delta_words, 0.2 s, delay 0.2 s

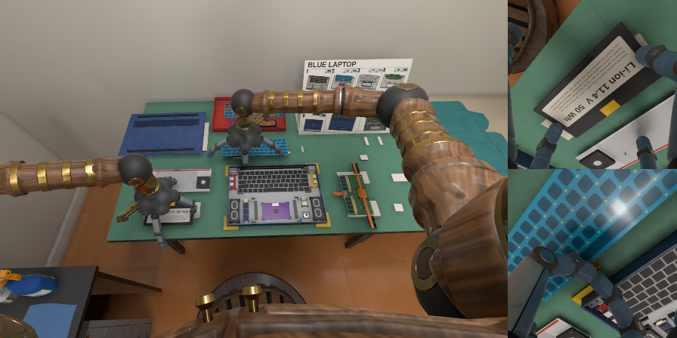R -33 786 547, -2 100 0, 4 0 -100, 0, tips 0 -6 162, 144 0 158, 0 9 162, -140 0 161. L -297 785 310, 0 100 1, -100 0 -3, 143, tips 0 83 180, 116 0 177, 0 -80 179, -116 0 177. Base. Head -10 58. Camera 816, 0 85 53, 100 0 0

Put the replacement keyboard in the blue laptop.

R down 11 tipaway 0t500506496i497500502m500492494r501500501 L right 0 tipaway 0 close 16t500468496i500500500m500546491r500500500 B500500500
